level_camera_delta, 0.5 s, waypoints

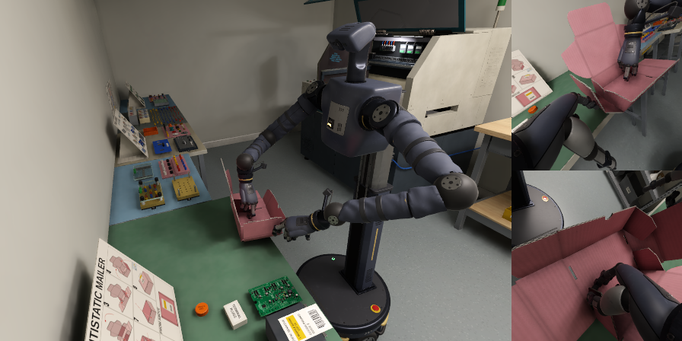R -80 728 1065, -37 89 25, 48 42 -77, 16, tips 24 45 122, 22 61 122, 2 90 118, -10 40 67, -21 39 61. L 100 685 821, -12 92 37, 98 18 -12, 96, tips 15 12 123, 23 -94 127, 7 -107 125, -10 -41 66, -21 -39 59. Base. Camera 1613, -2 45 89, 100 5 0

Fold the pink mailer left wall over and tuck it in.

R501509503503500499485t497513494i500493498m501507502r500500500l500500500 L482500519514466505500t500500500i500497499m500500500l500499500 B500500500
